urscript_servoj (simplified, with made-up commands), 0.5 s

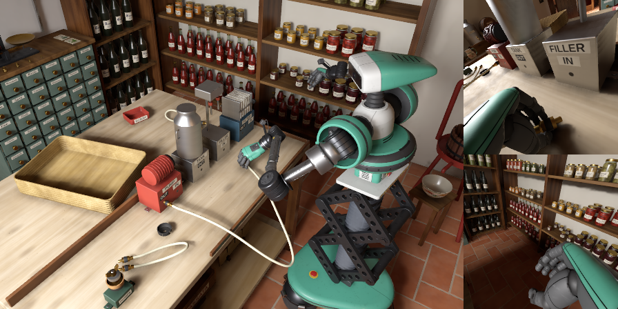R joints 31 65 -13 133 32 -89 99, 508 -295 228, 48 25 -84, 63 -77 13, 31, tips 15 24 124, 21 70 126, 4 70 125, -12 70 122, -27 73 109. L joints 44 43 -58 114 7 -107 120, 498 226 18, 29 1 -96, -38 -91 -13, 16, tips 16 -28 125, 21 -61 126, 4 -58 125, -12 -55 121, -28 -56 110. Torso joints 248. Base. Camera -454 1322 1192, 54 -57 -61, -73 -69 0
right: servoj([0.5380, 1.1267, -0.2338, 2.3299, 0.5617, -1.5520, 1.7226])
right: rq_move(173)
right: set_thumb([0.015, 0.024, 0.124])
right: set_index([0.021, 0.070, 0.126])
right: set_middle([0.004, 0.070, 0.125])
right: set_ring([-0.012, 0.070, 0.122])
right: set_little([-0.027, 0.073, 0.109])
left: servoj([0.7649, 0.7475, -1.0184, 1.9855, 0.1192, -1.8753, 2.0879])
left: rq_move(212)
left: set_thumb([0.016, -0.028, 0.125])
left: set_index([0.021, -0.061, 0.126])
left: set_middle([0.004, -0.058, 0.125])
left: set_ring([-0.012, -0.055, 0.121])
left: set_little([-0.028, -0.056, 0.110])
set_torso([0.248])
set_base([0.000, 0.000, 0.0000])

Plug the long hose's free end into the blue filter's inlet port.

right: servoj([0.5375, 1.1278, -0.2318, 2.3309, 0.5632, -1.5523, 1.7229])
right: set_thumb([0.015, 0.023, 0.124])
left: servoj([0.7785, 0.7482, -1.0070, 2.0028, 0.1250, -1.9061, 2.0698])
left: rq_move(255)
left: set_thumb([0.018, -0.055, 0.115])
left: set_index([0.020, -0.047, 0.121])
left: set_middle([0.004, -0.051, 0.122])
left: set_ring([-0.012, -0.053, 0.121])
left: set_little([-0.028, -0.055, 0.109])
